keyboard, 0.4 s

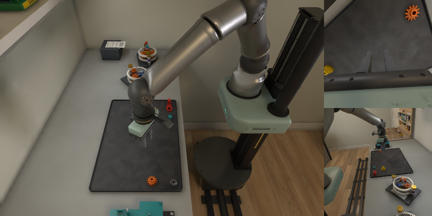R -54 583 421, 0 100 0, -48 0 -88, 25. Base. Camera 662, 0 71 71, 100 -1 0

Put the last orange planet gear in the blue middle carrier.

> d18 f17 s90 q7
